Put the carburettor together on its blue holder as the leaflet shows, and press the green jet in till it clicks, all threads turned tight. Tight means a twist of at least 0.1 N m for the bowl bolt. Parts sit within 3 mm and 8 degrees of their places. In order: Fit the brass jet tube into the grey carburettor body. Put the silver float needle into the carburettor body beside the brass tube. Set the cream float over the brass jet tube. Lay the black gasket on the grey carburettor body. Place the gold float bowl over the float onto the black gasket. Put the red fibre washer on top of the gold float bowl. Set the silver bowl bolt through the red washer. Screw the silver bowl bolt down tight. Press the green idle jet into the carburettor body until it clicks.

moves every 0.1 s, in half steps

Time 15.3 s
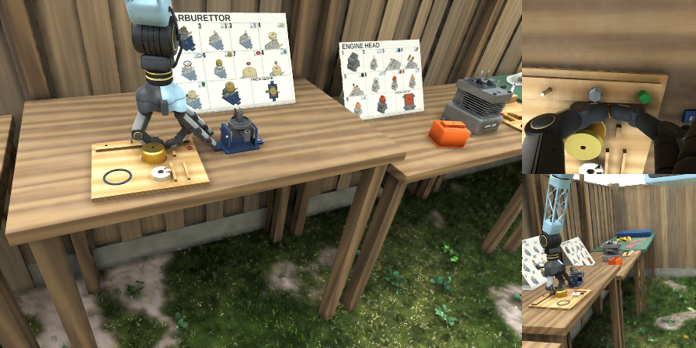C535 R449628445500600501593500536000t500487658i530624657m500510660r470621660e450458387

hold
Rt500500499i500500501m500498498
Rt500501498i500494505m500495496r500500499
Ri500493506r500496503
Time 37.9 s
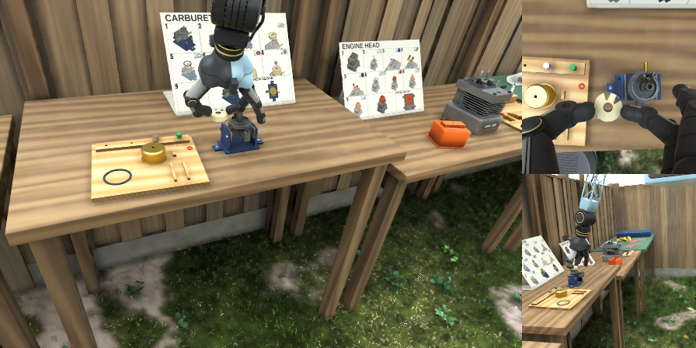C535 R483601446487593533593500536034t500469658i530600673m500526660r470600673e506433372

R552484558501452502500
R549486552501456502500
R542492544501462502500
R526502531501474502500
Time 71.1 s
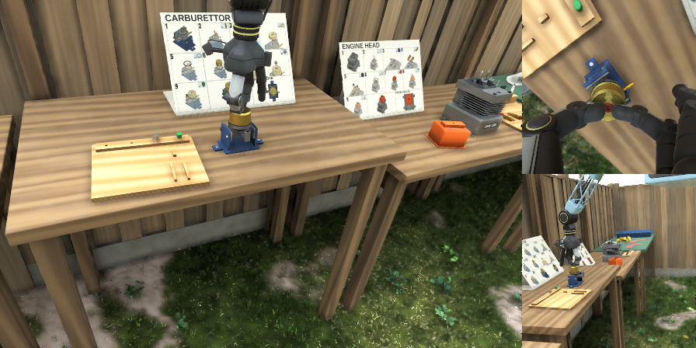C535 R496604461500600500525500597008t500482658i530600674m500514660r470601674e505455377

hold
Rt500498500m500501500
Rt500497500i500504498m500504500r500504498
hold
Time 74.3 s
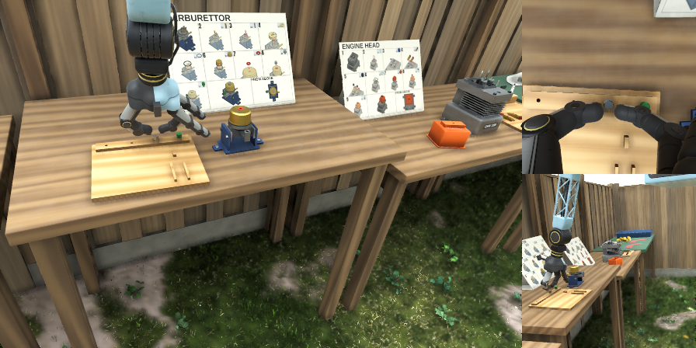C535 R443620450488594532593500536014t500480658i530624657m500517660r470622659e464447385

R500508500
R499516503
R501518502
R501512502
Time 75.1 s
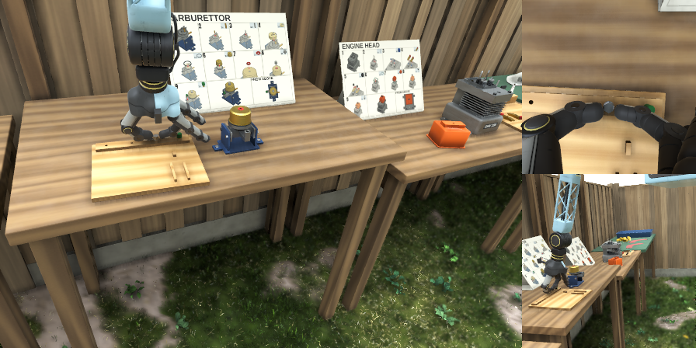C535 R443624450488594532593500536014t500480658i530624657m500517660r470622659e464451386

Rt500502500m500498500r500502498
Rt500505500m500495500
hold
Rt500504500m500495500
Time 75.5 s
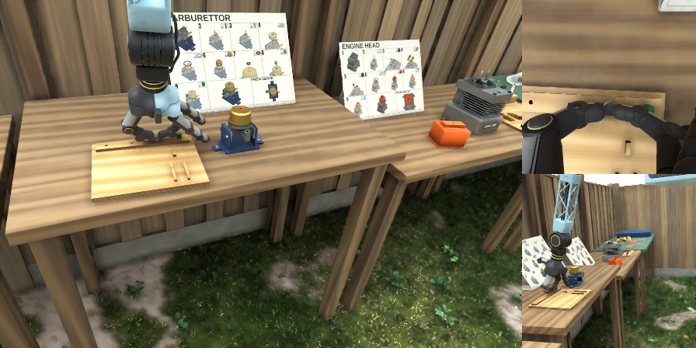C535 R443624450488594532593500536008t500484658i530624657m500515661r470621660e464451386

Rt500500499m500498499
Rt500501498i500495504m500495497r500500499
Ri500493506r500497503
Rt500503499i500492506m500495498r500496504
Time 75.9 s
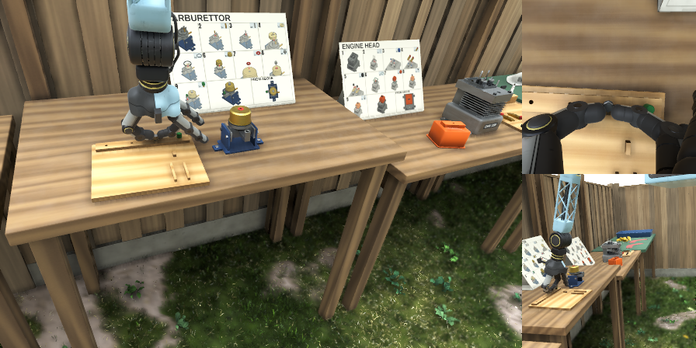C535 R443624450488594532593500536006t500483657i530619661m500513659r470618663e464451386

Ri500492506r500496503
Ri500492506r500496503
Ri500492505m500495498r500496503
R500500500i500492505r500497502
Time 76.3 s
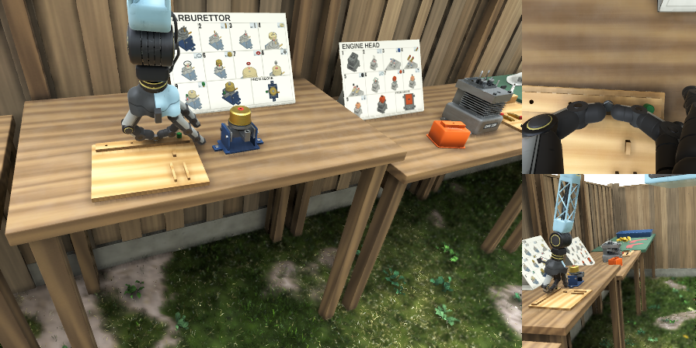C535 R443624450488594532593500536006t500484658i530609668m500513660r470611668e464451386

R500490500i500492505r500497502
R500476500i500492505
R503452501t500504498i500492505
R506430500i500493504
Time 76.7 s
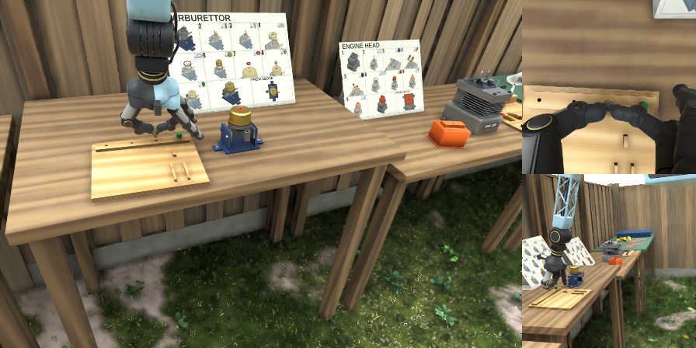C535 R443617450488594532593500536005t500484658i530600674m500512660r470606672e464446385

R516416503500504500500
R529414504500508500500
R552424506500512500500
R571438507498516501500
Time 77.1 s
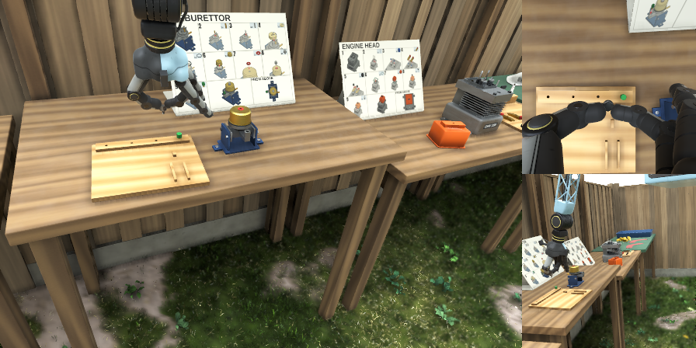C535 R451601451490594533595499530005t500484658i530597676m500513660r470606672e467431382

R588460512498522501500
R599476514500524500500
R603488513500526500500
R606490514499526498500
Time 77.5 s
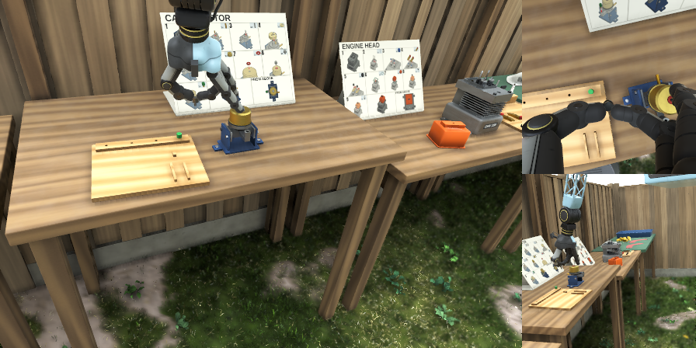C535 R471596454496594534599500513005t500484658i530597676m500513660r470606672e476426379

R604492514500526500500
R599492514500524500500
R589498509500522500500
R572500509499518498500
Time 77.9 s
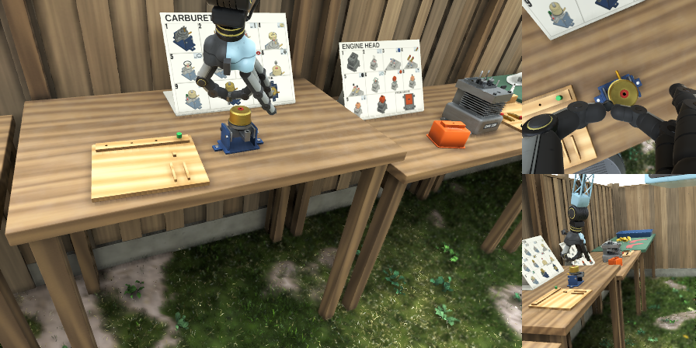C535 R491595456501594534600500496005t500484658i530597676m500513660r470606672e485427378

R547508506499512498500
R525512503
R511510500502502499500
R504502500502502499500
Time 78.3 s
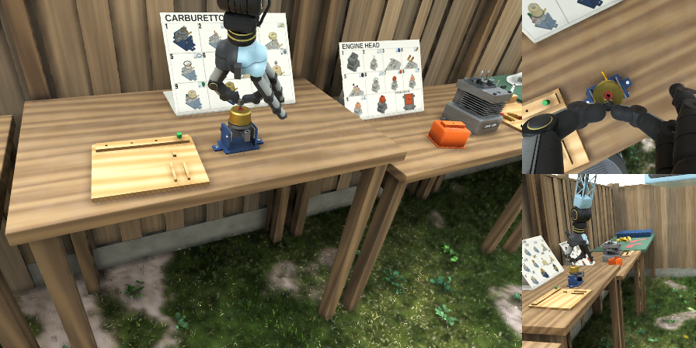C535 R496597457503594534600500492005t500484658i530597676m500513660r470606672e487429378

hold
hold
R498502507
R500504513
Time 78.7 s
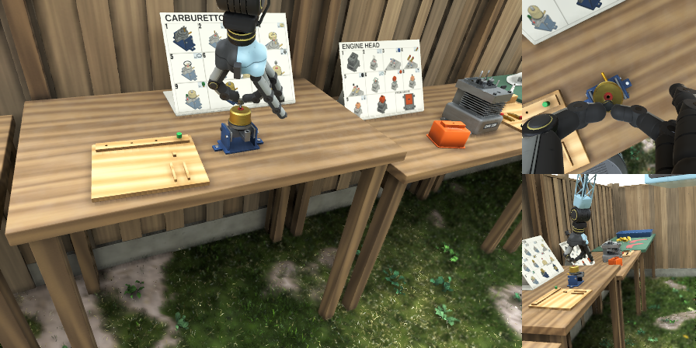C535 R496597458503594534600499492005t500484658i530597676m500513660r470606672e486430378

R501506515502500499500
R500506513
R500504506
R501502502501500502500
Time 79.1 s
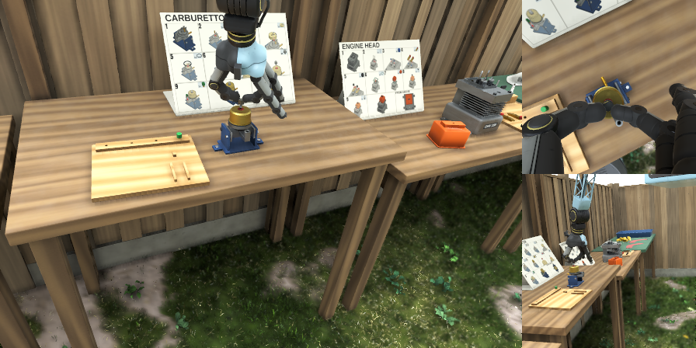C535 R496598460504594535600499492005t500484658i530597676m500513660r470606672e486432379

hold
hold
hold
R500500500
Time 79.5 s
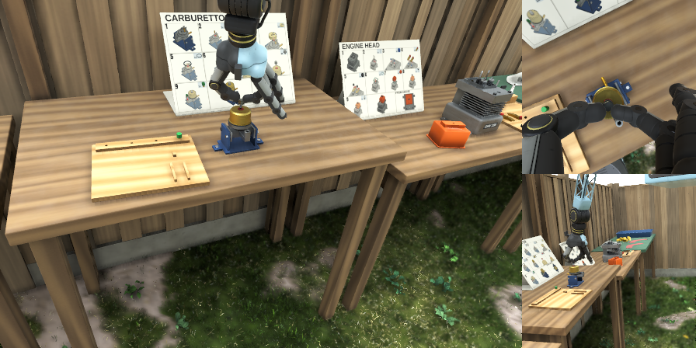C535 R496598460503594535600500492005t500484658i530597676m500513660r470606672e487432378

R500504500
R502510499
R500512500
R500512500
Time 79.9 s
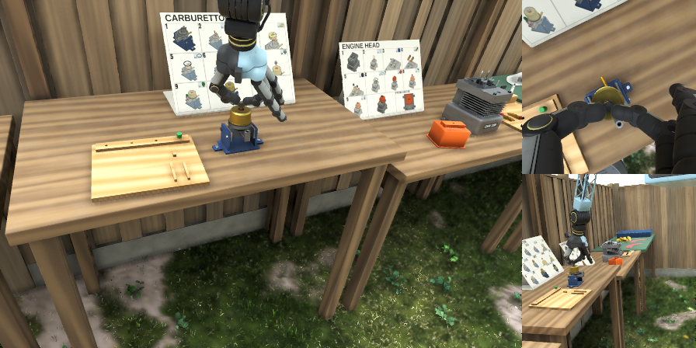C535 R496600460503594535600500492005t500484658i530597676m500513660r470606672e488433379

R500508500
R500506500
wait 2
Rt500502499m500497499r500501499
Rt500500501m500499500r500501500
Rt500499500m500501500
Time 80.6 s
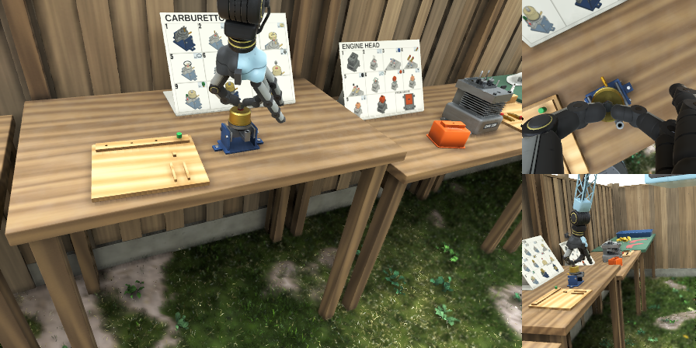C535 R496601460503593535600500492006t500483658i530597676m500512660r470605672e488434379

Rr500502499
Rt500498500m500502500r500501500
Rt500498500m500502500r500499501
Rt500495500m500505500r500499500
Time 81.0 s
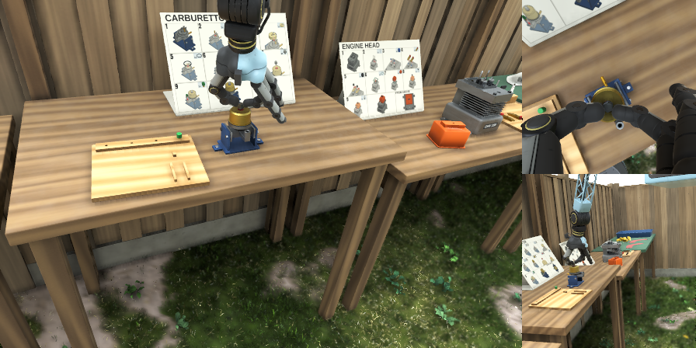C535 R496601460503594535600500492010t500481658i530597676m500515660r470606672e488435379

Rt500494500m500504500
Rt500497500i500507497m500503500r500505496
Ri500516491m500502500r500513491
R498500501491492499500t500501500i500519487r500514490e515508499
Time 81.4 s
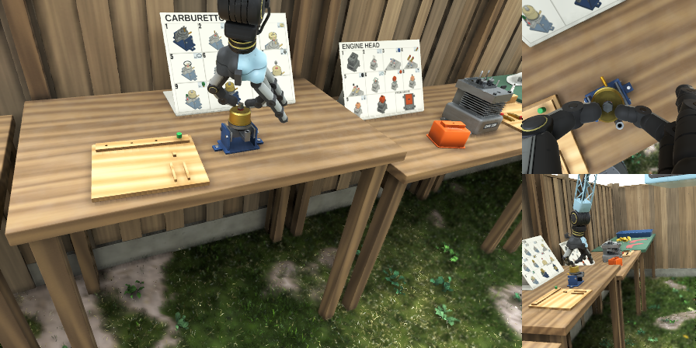C535 R496601460503594535600500492017t500478658i530608670m500518660r470613666e488435379

R500500504474480499500i500515489r500512491
R503498507461466500500i500510492r500508493
R501498508456450497500i500508493
R501498508457438493500i500506495r500503497
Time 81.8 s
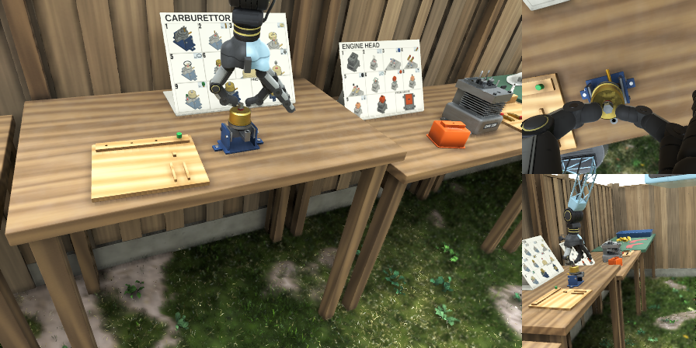C535 R496601461499599513599499514017t500478658i530620660m500519660r470622659e494441379

R498498505471420492500
R496500501488406496500
R501500497497400499500
R502498499500400500500
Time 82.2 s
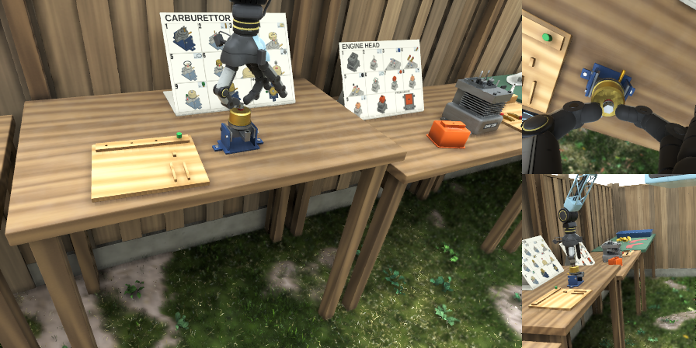C535 R496601461500600500571500570017t500478658i530625657m500519660r470624657e498449379

R498498501500402500500
R498500501500402500500
R499500498500402500500
R500500500500402500500e536518487
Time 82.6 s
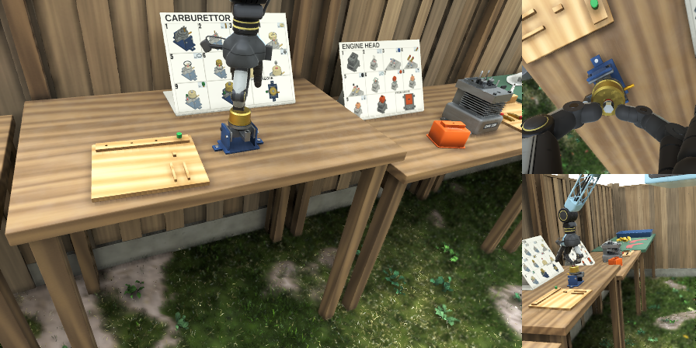C535 R496601461500600500509500600017t500478658i530624657m500519660r470624657e504451377

R500500500500410500500
R500500500500432500500
R500500500500456500500
R498500501500478500500
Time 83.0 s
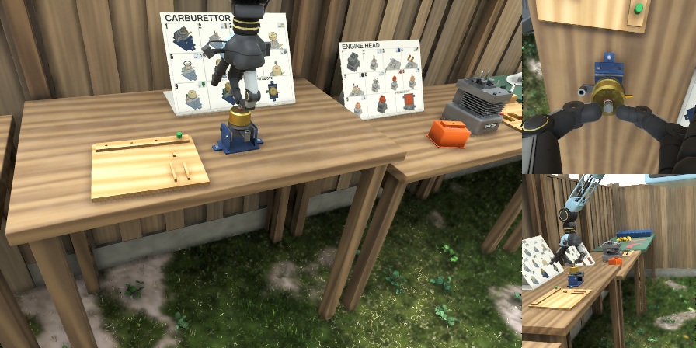C535 R496601461500600500457500590017t500478658i530624657m500519660r470624657e509454375

hold
hold
R499500498
Rt500502500m500499500
R499500498t500505500m500495500
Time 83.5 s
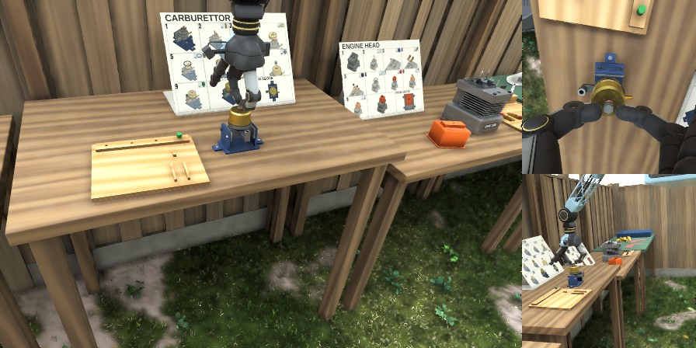C535 R496601461500600500456500590017t500479658i530624657m500519660r470624657e509454375

hold
Rt500504500m500495500
Rt500504500m500495500
Rm500501500
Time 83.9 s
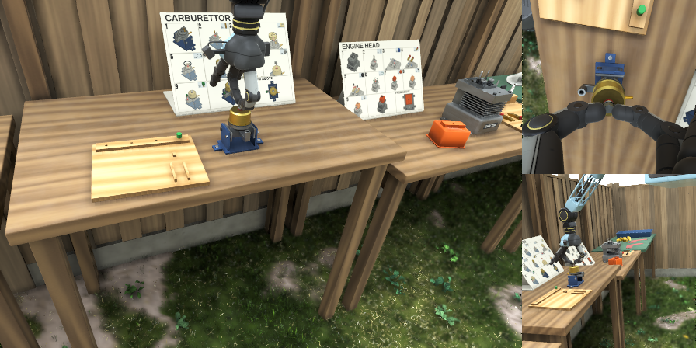C535 R496601461500600500456500590007t500484658i530624657m500514660r470624657e509454375

R499500498t500500499m500498499
Rt500501498i500496503m500495497r500497503
R500500500500502500500i500494505r500494505
R500500500500516500500t500502499i500493506r500493506
R499502498500534500500i500493505r500494505
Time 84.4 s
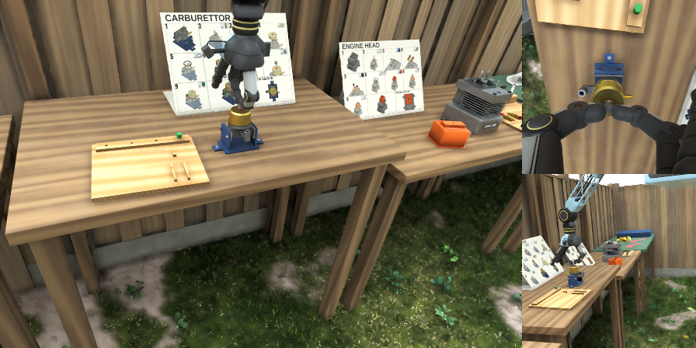C535 R496601461500600500463500593006t500484657i530618662m500513659r470618662e509454375

R499502498500562500500i500494505m500495498r500494505e470484511
R499502498500584500500i500494504m500494498r500495504
R499502498500596500500t500503498i500494504m500493497
R499502498500600500500r500498502
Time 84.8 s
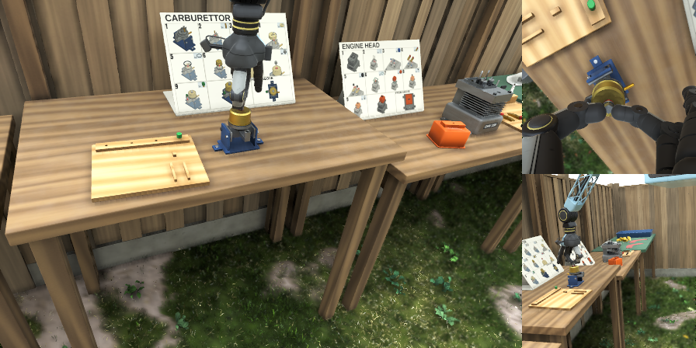C535 R496601461500600500521500598006t500484657i530610668m500513659r470613667e502450377

R499502498500602500500t500504498i500494504m500492496r500497502
R499502498500602500500i500493504m500491496r500498501
R499502498500602500500t500505498i500494504m500490496
R499502498500602500500t500505497i500494503m500490495r500502498
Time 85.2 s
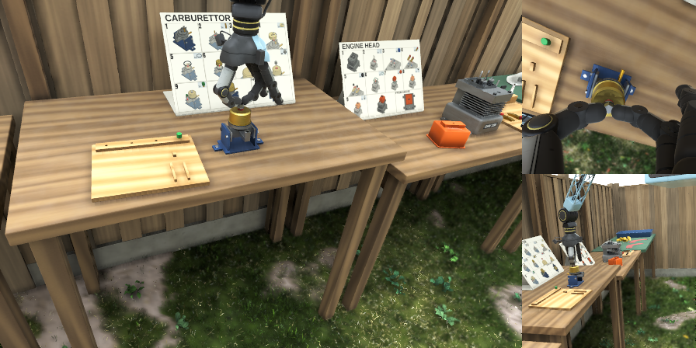C535 R496601461500600500581500559006t500484657i530604672m500513660r470606671e494448380

R499502498500602500500t500506497i500495503m500489495r500503498
R499502498500602500500e464498511
R499502498500604500500i500495502r500503498
R499502498500606500500
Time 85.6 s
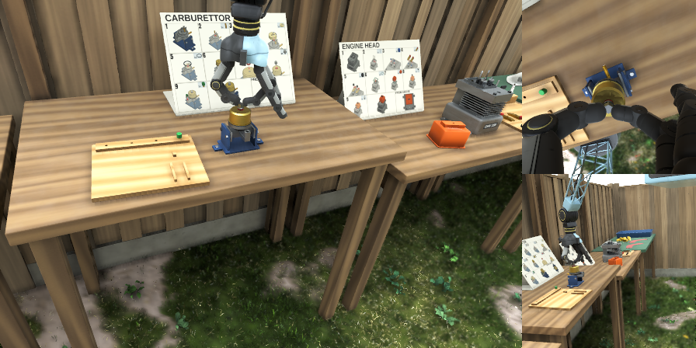C535 R496601461500600500600500499006t500484657i530599675m500513660r470606672e487446382

R497502499500608500500
R497502499498606501500i500498501
R498502501498606501500e460504507
R498502501500606500500
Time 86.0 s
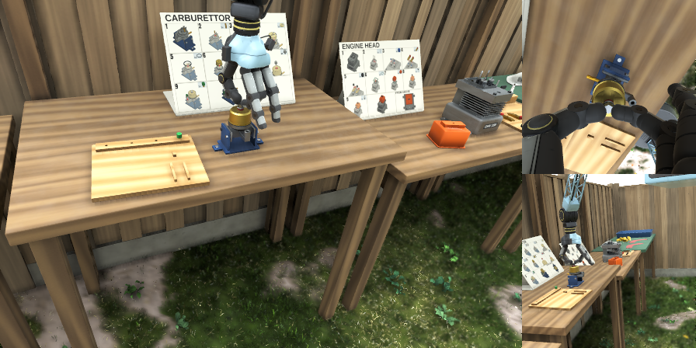C535 R496601460500600500564500423006t500484658i530595676m500513660r470605672e478446384

R498502501499606498500
R498502501499606498500
R498502501500604500500e462510508
R500502500500602500500
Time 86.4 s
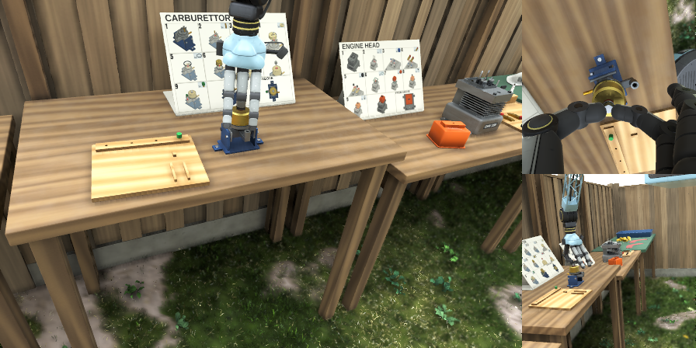C535 R496601460500600500495500400005t500484658i530595676m500513660r470605672e469447385

R500504500500586500500t500503499m500495498r500501499e453514505
R500504500498560501500t500499500m500499500r500501500e427528506
R500502500500536500500m500501500e427530506
Rt500499500r500502499
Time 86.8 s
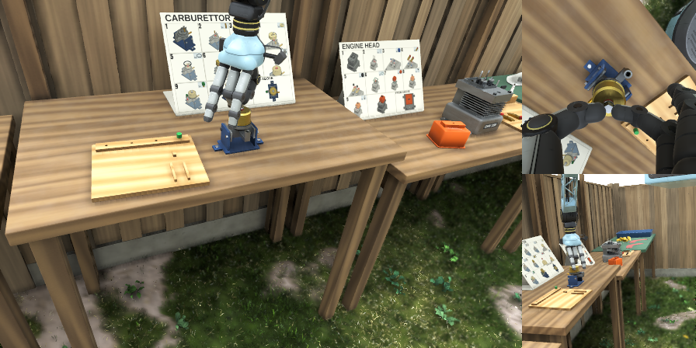C535 R495601460500600500456500410007t500483658i530595676m500514660r470605672e457451386

R501502502t500499500m500502500
Rt500498500i500502499m500502500r500501500
R500500500500500500500t500496500m500505500r500501500
Rm500505500
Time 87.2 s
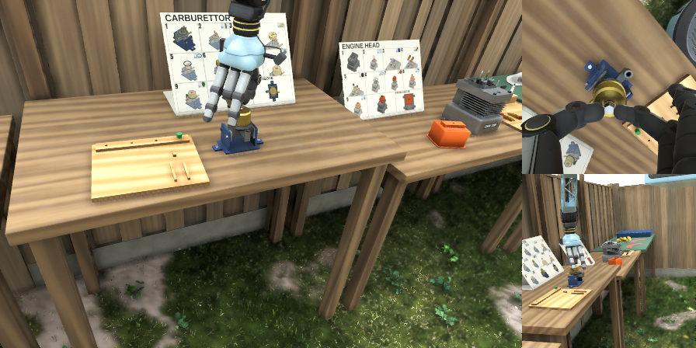C535 R496602461500600500456500410011t500482658i530596676m500516660r470606672e456452386

Ri500506497r500504497
R502500499500492500500i500516491m500501500r500511492e492506501
R502500499500476500500i500520488r500513491e486512503
R500500500500454500500i500518488r500512490
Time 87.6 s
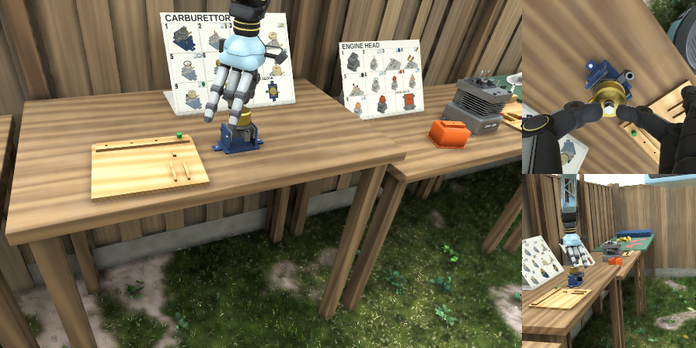C535 R496601461500600500466500406017t500479657i530613666m500520660r470617664e454453386

R498500501500428500500i500513490r500509493
R500500500500410500500i500508493r500506495
R502500499500402500500i500505496
R500498500502402499500i500503498r500501499
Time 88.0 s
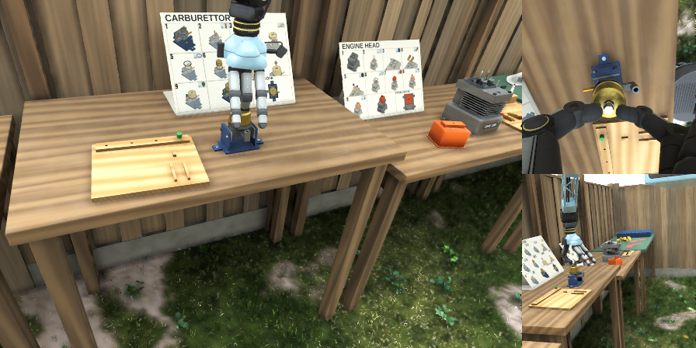C535 R496602461500600500529500404017t500479657i530624657m500520660r470624657e459451386

R498498501502400499500
R499500498500398500500
R500500500500398500500
R500500500500398500500
